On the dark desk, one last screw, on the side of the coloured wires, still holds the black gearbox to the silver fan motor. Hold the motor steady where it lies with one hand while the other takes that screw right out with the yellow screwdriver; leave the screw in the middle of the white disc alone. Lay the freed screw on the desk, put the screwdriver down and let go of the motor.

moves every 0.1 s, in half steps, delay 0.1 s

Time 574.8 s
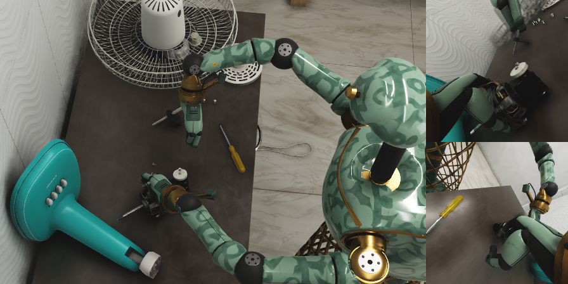C560 R494881473485599507504507400009t514524591i515554591m505537563e549828499 L475890437486598511561518423071t503501603i519416606m504419605e527839371

R466512487498536504500
R466512487498536504500
R468510489498536504500
R468510489498536504500
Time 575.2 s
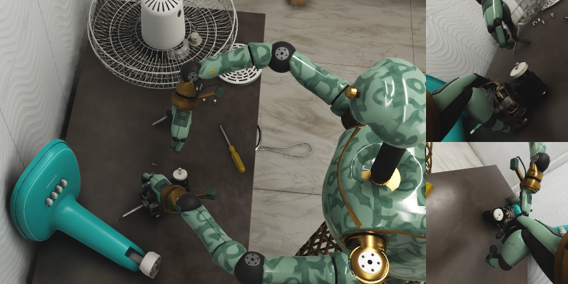C560 R486883471485599509476505403009t514524591i515554591m505537563e548829497 L475890437486598511561518423071t503501603i519416606m504419605e527839371

R466510489498536504500
R466512489498536504500
R466512487498536504500
R466512487498534504500
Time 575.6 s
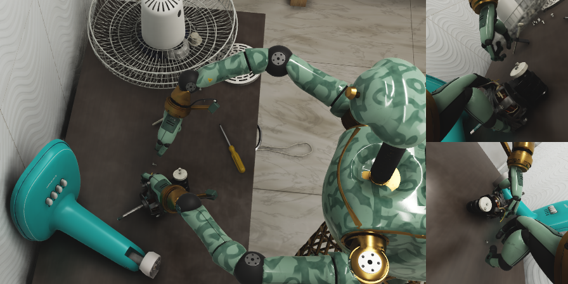C560 R478886469486598511450503414009t514524591i515554591m505537563e546829494 L475890437486598511561518423071t503501603i519416606m504419605e527839371

R470514487498532504500
R478518487498526504500
R486522488500516504500
R492528488500508502500
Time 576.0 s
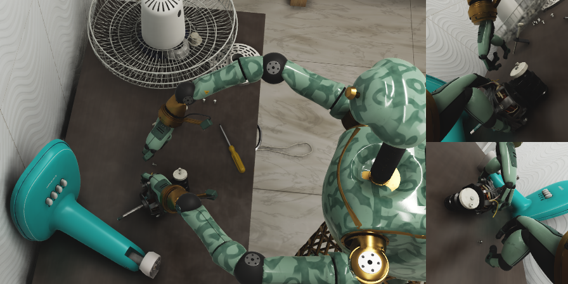C560 R472889467486598513432500426009t514524591i515554591m505537563e543830490 L475890437486598511561518423071t504501603i519416606m504419605e527839371

R498530486
R502524488
R502516492
hold
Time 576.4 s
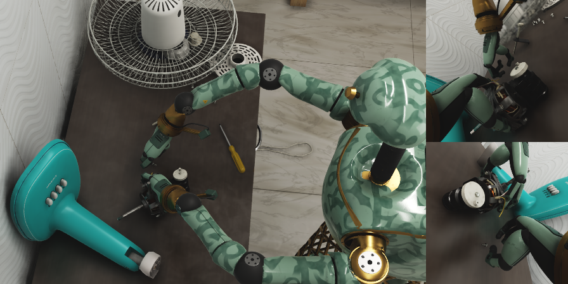C560 R471895465486598513431500428009t514524591i515554591m505537563e542833487 L475890437486598511561518423071t504501603i519416606m504419605e527839371

hold
hold
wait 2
R502510500500494498500
R504520504498488498500
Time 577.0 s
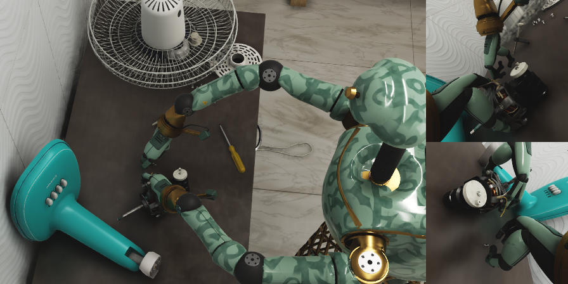C560 R471895464486598513431500428009t514524591i515554591m505537563e541834487 L475890437486598511561518423071t504501603i519416606m504419605e527839371

R504524504498492498500
R504522500
R504518498
R502512498
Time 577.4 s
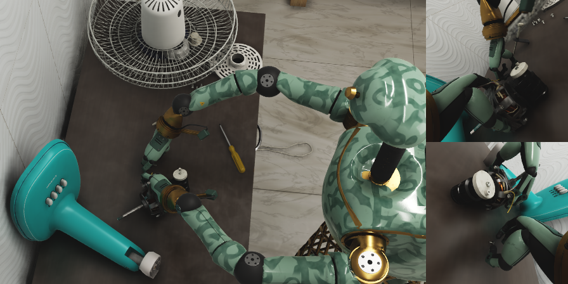C560 R471900465487599511435500424009t514524591i515554591m505537563e541839486 L475890437486598511561518423071t504501603i519416606m504419605e527839371

R502506498
R502502498
hold
hold
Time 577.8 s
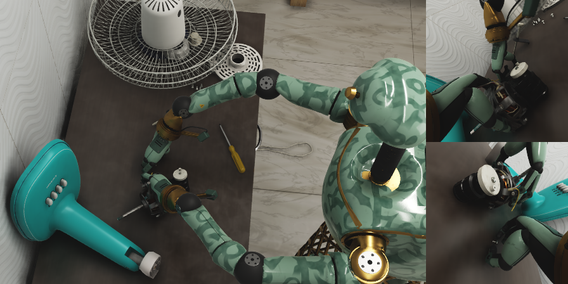C560 R471902465487599511435500424009t514524591i515554591m505537563e541840486 L475890437486598511561518423071t504501603i519416606m504419605e527839371

R504500498
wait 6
R504500498
hold
hold
hold
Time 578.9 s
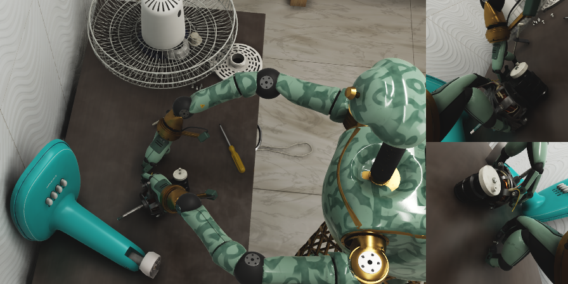C560 R471902465487598511435500424009t514524591i515554591m505537563e541840486 L475890437486598511561518423071t504501603i519416606m504419605e527839371

R502502498
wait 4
Rt500504500i500497501
Rt500505500i500496501
Ri500495500
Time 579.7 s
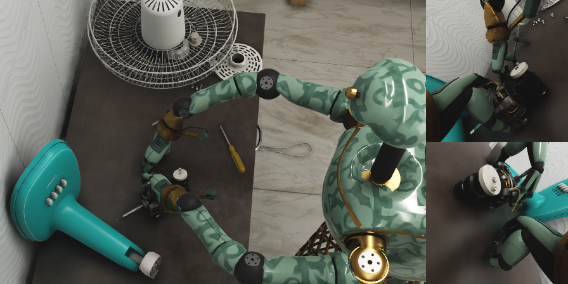C560 R471902465487599511435500424008t514525591i515554591m505536563e541840486 L475890437486598511561518423071t504501603i519416606m504419605e527839371

Ri500495500
Ri500495500
Rt500502500i500495501
Rt500503500i500496500
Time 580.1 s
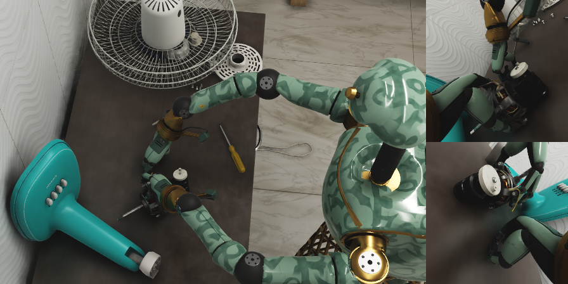C560 R471902465487599511435500424001t514529591i515548591m505536563e541840486 L475890437486598511561518423071t504501603i519416606m504419605e527839371

Rt500504500i500496500
Rt500500499i500499499
Rt501502498i501497498m500500498
Rt501503498i501496498m500500497
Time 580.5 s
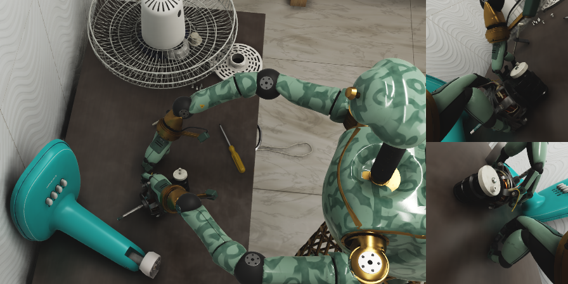C560 R471902465487599511435500424000t514530591i516545592m505536563e541840486 L475890437486598511561518423071t504501603i519416606m504419605e527839371

hold
Rm500500497
hold
Rt500501500i500499500m500500497
hold
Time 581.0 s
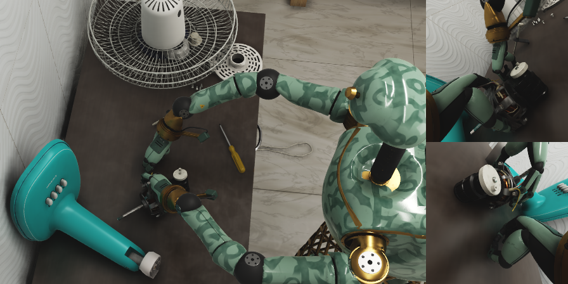C560 R471902465487599511435500424000t515531590i516543591m505537558e541840486 L475890437486598511561518423071t504501603i519416606m504419605e527839371

hold
R504496498t500502499i500498499
R504490498
R502484500
R502484498m500500501
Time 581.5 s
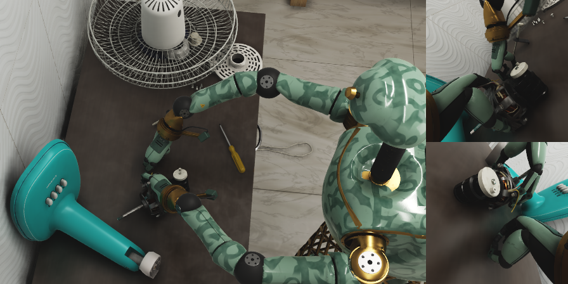C560 R471901465487598511435500424000t515531590i516543591m505537556e541839486 L475890437486598511561518423071t504501603i519416606m504419605e527839371

hold
hold
hold
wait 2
R508492504
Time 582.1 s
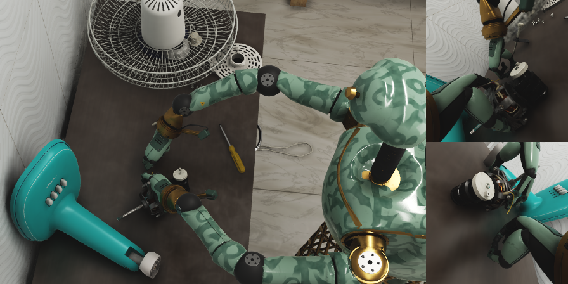C560 R471899465487598511435500424000t515531590i516543591m505536557e541838486 L475890437486598511561518423071t504501603i519416606m504419605e527839371

R516486509
R524490513
R527496517
R525506519
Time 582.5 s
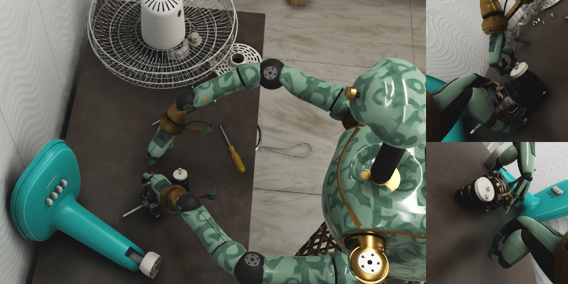C560 R474897467487598511435500424000t515531590i516543591m505536557e543835490 L475890437486598511561518423071t504501603i519416606m504419605e527839371

R522514515
R516516509
R510514504
R504512500
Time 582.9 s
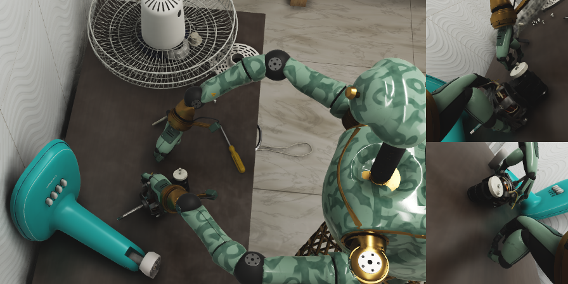C560 R478900471487598511435500424000t515531590i516543591m505536557e546834495 L475890437486598511561518423071t504501603i519416606m504419605e527839371

R502510498
R502508498
R502506498
hold
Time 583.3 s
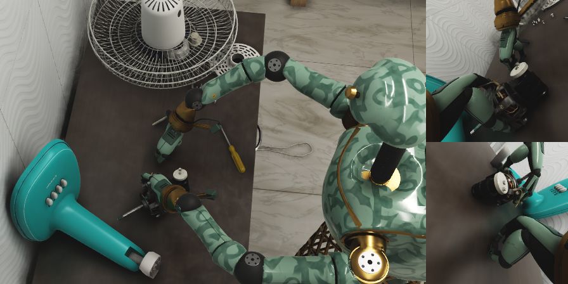C560 R478902471487599511435500424000t515531590i516543591m505536557e546836495 L475890437486598511561518423071t504501603i519416606m504419605e527839371

hold
hold
hold
hold
Rt500501500i500499500
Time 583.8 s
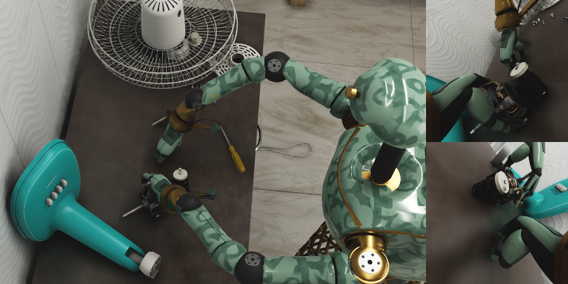C560 R478902471487599511435500424000t515531590i516543591m505536557e546836495 L475890437486598511561518423071t504501603i519416606m504419605e527839371

Rt501500500i500499500
Rt500498500i500502500
Rt500497500i500503500
Rt500495500i500505500
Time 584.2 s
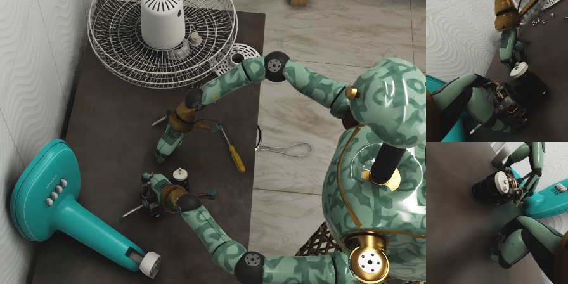C560 R478902471487599511435500424000t515530590i516544591m505536557e546836495 L475890437486598511561518423071t504501603i519416606m504419605e527839371

Rt500493501i499510500m500500501
Rt500496500i498511500m500500503
Rm500500504
Ri499502501
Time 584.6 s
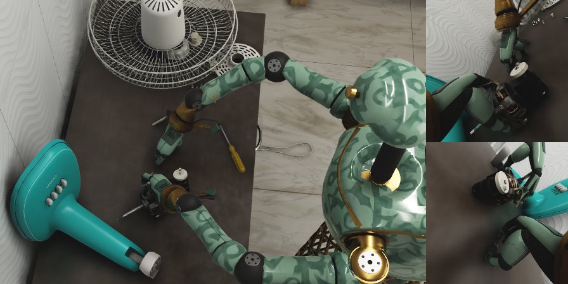C560 R478902471487599511435500424008t515525590i515554591m505536559e546836495 L475890437486598511561518423071t504501603i519416606m504419605e527839371

Rm500500502
hold
Ri500499500
R502498498
R502490498i500499500
R502476498
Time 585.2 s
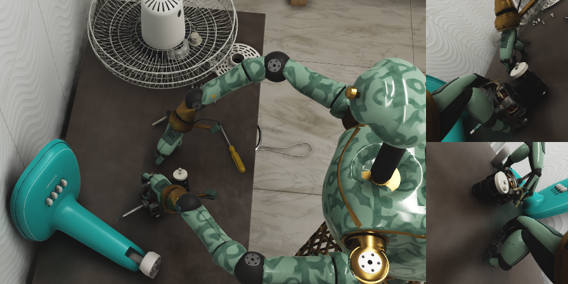C560 R478902471487599511435500424009t515524590i514555592m505536562e546836495 L475890437486598511561518423071t504501603i519416606m504419605e527839371

R502464498
R502458498
R502458498
R502470498
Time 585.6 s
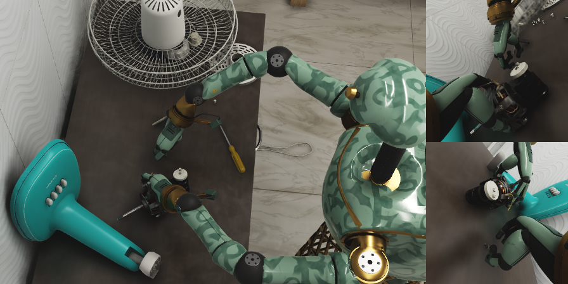C560 R478895471487598511435500424008t515524590i515554592m505536562e547831496 L475890437486598511561518423071t504501603i519416606m504419605e527839371

hold
R502498498
hold
hold
hold
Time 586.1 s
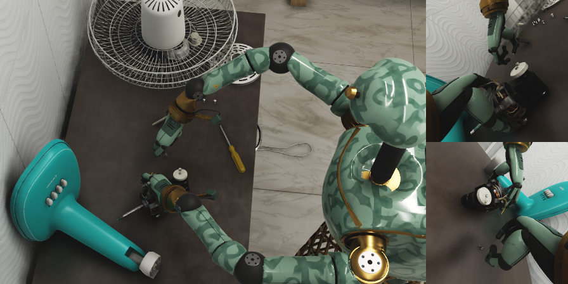C560 R478891471487598511435500424008t515524590i515554592m505536562e547829496 L475890437486598511561518423071t504501603i519416606m504419605e527839371

Rt500499501i500501501m500500501
Rt500494507i499508509m499500508
Rt500482514i500521514m498512530
Rt500474513i501529510m498537540
Rt500473506i501524503m499549532
Rt498483500i504511500m500537514
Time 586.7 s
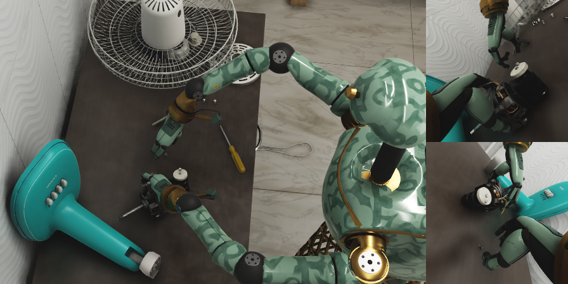C560 R478891471487599511435500424041t515508604i514576605m504547592e547829496 L475890437486598511561518423071t504501603i519416606m504419605e527839371

Rt498491498i503505499m500521501
Rm500510500
hold
Rm500503500
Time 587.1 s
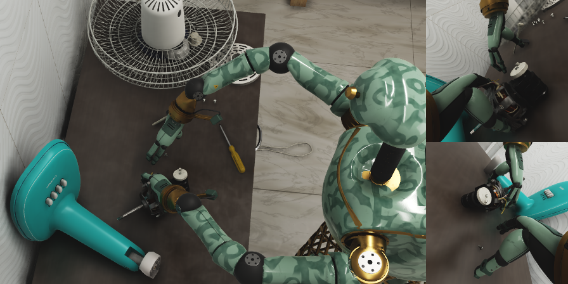C560 R478891471487598511435500424081t513491604i517588605m503587605e547829496 L475890437486598511561518423071t504501603i519416606m504419605e527839371

hold
R504498498500496502500t500513501i500492501m500492499
R510496498498490506500t500516501i500488501m500488500
R518494501494484510500i500489500m500488500
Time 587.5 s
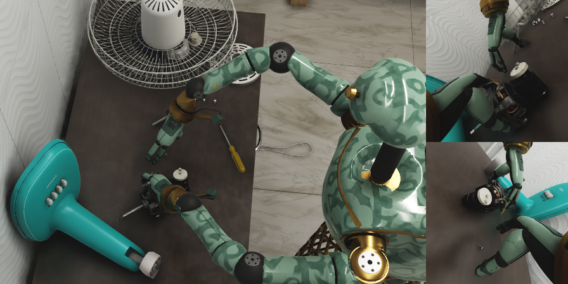C560 R479891471485598511436499423075t513497604i517584606m503585605e547829497 L475890437486598511561518423071t504501603i519416606m504419605e527839371

R524490501492476514500t500505500i500494499m500495500
R528488501491470518500t500502500i500500499m500495500
R530488501491470518500t500502500m500499500
R530488501491470518500t500507500i500498500m500498500
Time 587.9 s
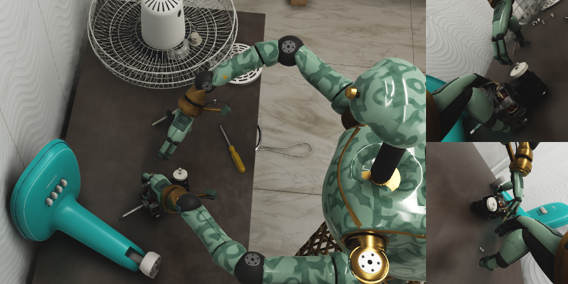C560 R484888471473596501453487413058t513505604i517576605m503576605e553832504 L475890437486598511561518423071t503501603i519416606m504419605e527839371

R528488501491470518500t500501500i500499500
R528488501491470518500t500498500i500497500m500498500
R528490501491470518500m500498500
R528490503491470518500
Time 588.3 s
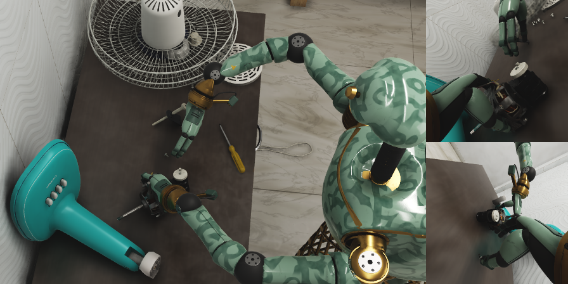C560 R489886471462591487476476406054t513507604i517574605m503574605e560837510 L475890437486598511561518423071t503501603i519416606m504419605e527839371

R528488503491470518500
R526488499491470518500e510526504
R522492493491470518500e504530500
R516496487491470518500e496528494
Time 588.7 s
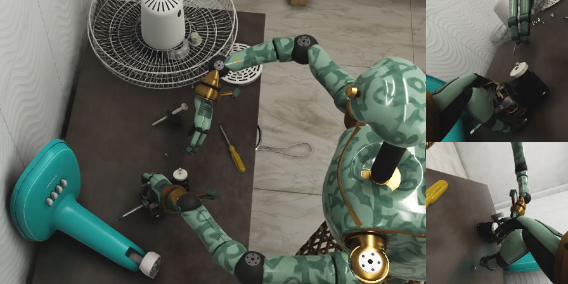C560 R495883471454584471502468405055t513506604i517573605m503573605e564842512 L475890437486598511561518423071t503501603i519416606m504419605e527839371

R511498476491470518500e486526488
R507502470491470518500e483524483
R505502468491470518500e477530477
R505500470491470518500
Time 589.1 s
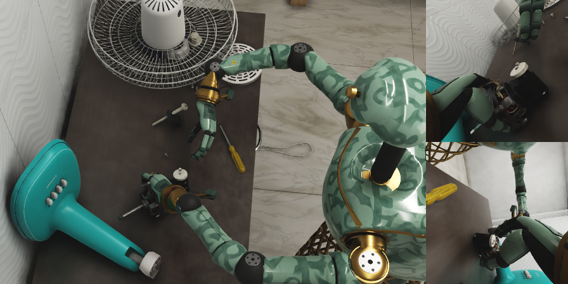C560 R497882466452575454528464411055t513506604i517573605m503573605e562847511 L475890437486598511561518423071t503501603i519416606m504419605e527839371

R507502470491470518500
R505504468491472516500
R499506468494478514500e471520469
R491512470496484510500e469520463
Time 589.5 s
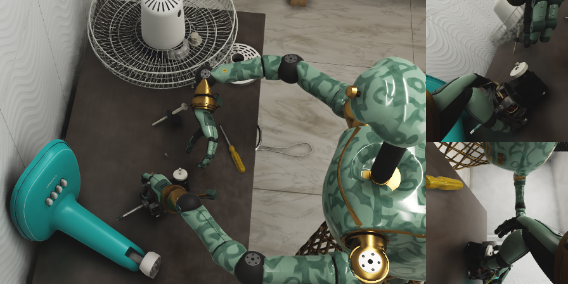C560 R498882459454565439551464422055t513506604i517573605m503573605e557852505 L475890437486598511561518423071t503501603i519416606m504419605e527839371

R485522469
R483522471500498502500
R485518477
R490512486
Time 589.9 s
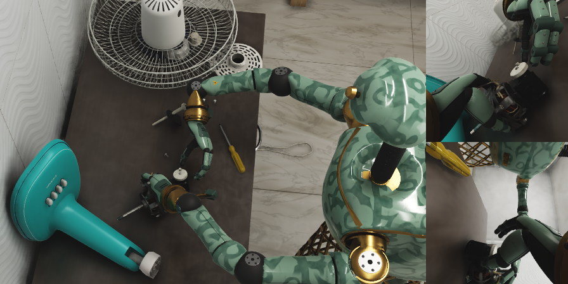C560 R494886453455562436557464426055t513506604i517573605m503573605e551855498 L475890437486598511561518423071t503501603i519416606m504419605e527839371

hold
hold
hold
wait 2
R492508490t500503500i500499500m500499500
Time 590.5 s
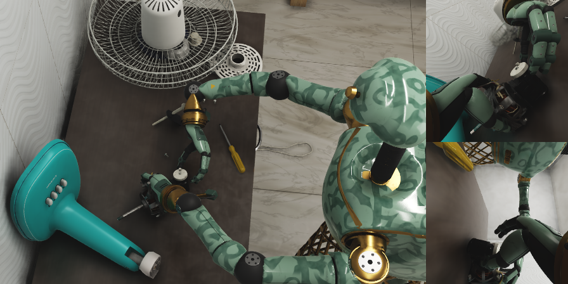C560 R493888452455562436557464426055t513506604i517573605m503573605e549856496 L475890437486598511561518423071t503501603i519416606m504419605e527839371

R485516481t500507500i500496500m500498500
R487516480t500502500i500499500m500499500
R491514482t500499500i501499500m500499500
R493512484
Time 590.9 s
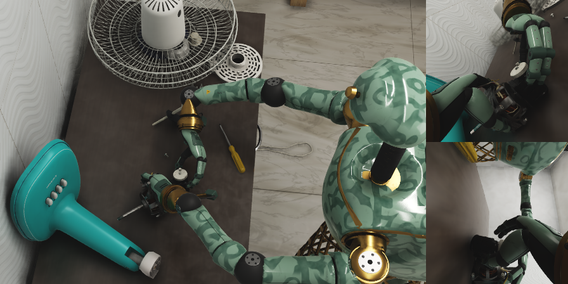C560 R490890449455562436557464426049t513510605i517571605m503572605e546856490 L475890437486598511561518423071t504501603i519416606m504419605e527839371

R494510488
R498506492
R500504494
hold
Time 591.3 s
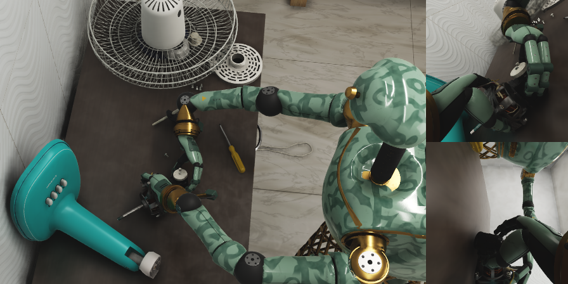C560 R488892447455562436557464426051t513508604i518571605m503572605e543857484 L475890437486598511561518423071t504501603i519416606m504419605e527839371

hold
hold
Rt500505500i500495500m500495500
hold
Rt500505500i500495500m500495500
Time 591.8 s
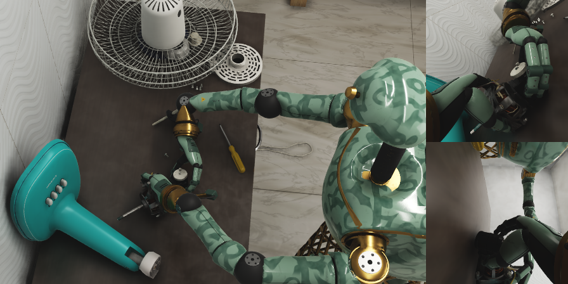C560 R488893447455562436557464426049t513508605i518570605m503571605e543856483 L475890437486598511561518423071t504501603i519416606m504419605e527839371

Rt500504500i500495500m500495500
Rt500504500i500495500m500495500
Rt500504500i500495500m500495500
Rt500504500i500495500m500495500
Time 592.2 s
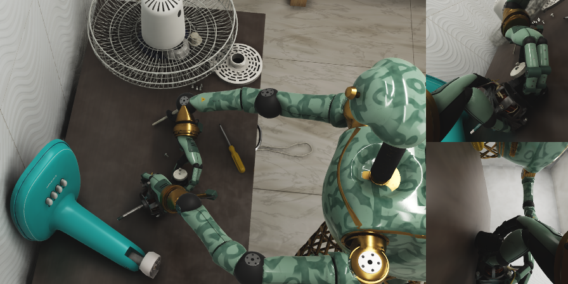C560 R488893447455562436557464426037t513514605i518563605m503564605e543856483 L475890437486598511561518423071t504501603i519416606m504419605e527839371

Rt500504500i500495500m500495500
Rt500504500i500497500m500500499
Rt500503499m500499499
Rt500507499i499496499m500497499
Rt500504499i499497499
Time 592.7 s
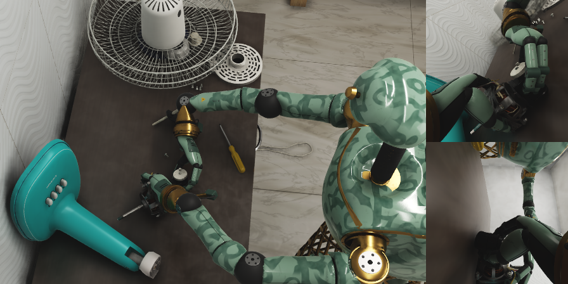C560 R488893447455562436557465426031t513517605i518559606m503562605e543856483 L475890437486598511561518423071t504501603i519416606m504419605e527839371

Rm500497500
Ri500497499
hold
hold
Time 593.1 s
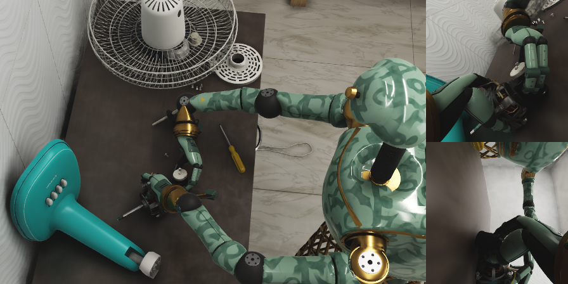C560 R488893447455562436557464426030t513517604i517559605m503561606e543856483 L475890437486598511561518423071t504501603i519416606m504419605e527839371

hold
hold
R504498496508502502500
R506498496516504507500
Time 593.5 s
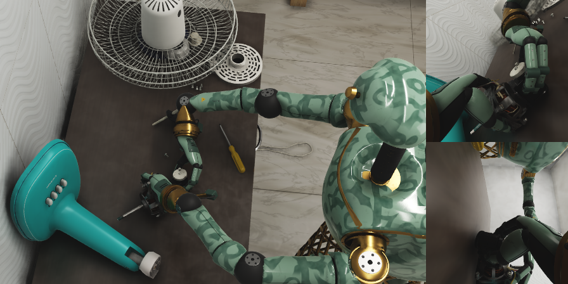C560 R488893446455563437557465425030t513517604i518559605m503561606e543856483 L475890437486598511561518423071t504501603i519416606m504419605e527839371

R506498498518506509500m500498499
R504496496518506509500t500505499i500496499m500497499
R504496496516504509500
R504498496516504507500t500504500i500497500
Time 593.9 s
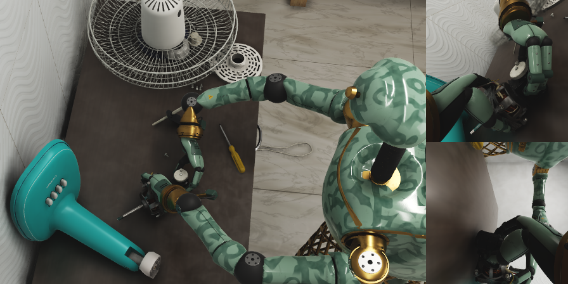C560 R489892446449568447555479419029t513518604i518558605m503560605e548855493 L475890437486598511561518423071t504501603i519416606m504419605e527839371

R502498496518504507500m500498500
R502496496518504509500
R504498496518504509500
R504498496518504507500
